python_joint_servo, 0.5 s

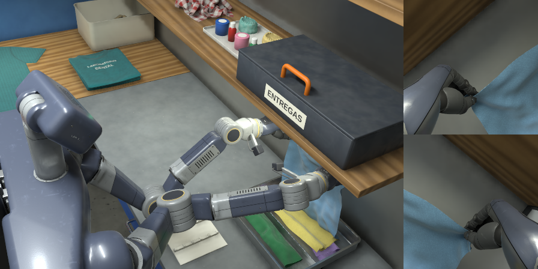R joints -36 76 67 67 -7 -43 -58, 779 -110 304, 69 13 -71, 69 13 71, 0, tips 15 43 124, 21 51 126, 3 45 125, -12 47 122, -27 49 109. L joints -23 56 24 70 -10 -41 -12, 769 98 295, 70 -6 -71, -70 6 -71, 0, tips 14 -46 123, 23 -51 126, 2 -48 125, -12 -47 122, -28 -48 110. Torso joints 549. Base. Camera -3 -712 1126, 38 69 -62, 89 -45 4
right.servo_j([-0.623, 1.322, 1.166, 1.172, -0.120, -0.744, -1.011])
right.gripper.move(0.000)
right.move_thumb(0.015, 0.043, 0.124)
right.move_index(0.021, 0.051, 0.126)
right.move_middle(0.003, 0.045, 0.125)
right.move_ring(-0.012, 0.047, 0.122)
right.move_little(-0.027, 0.049, 0.109)
left.servo_j([-0.405, 0.985, 0.424, 1.230, -0.172, -0.713, -0.209])
left.gripper.move(0.000)
left.move_thumb(0.014, -0.046, 0.123)
left.move_index(0.023, -0.051, 0.126)
left.move_middle(0.002, -0.048, 0.125)
left.move_ring(-0.012, -0.047, 0.122)
left.move_little(-0.028, -0.048, 0.110)
torso.move(0.549)
base.move(0.000, 0.000, 0.000)

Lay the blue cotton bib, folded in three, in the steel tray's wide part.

right.servo_j([-0.685, 1.236, 1.188, 1.296, -0.043, -0.780, -1.047])
right.move_thumb(0.019, 0.072, 0.108)
right.move_index(0.019, 0.031, 0.116)
right.move_middle(0.005, 0.039, 0.120)
right.move_ring(-0.012, 0.048, 0.122)
left.servo_j([-0.456, 0.875, 0.452, 1.346, -0.162, -0.714, -0.211])
left.move_thumb(0.019, -0.073, 0.108)
left.move_index(0.019, -0.031, 0.117)
left.move_middle(0.004, -0.039, 0.120)
torso.move(0.550)
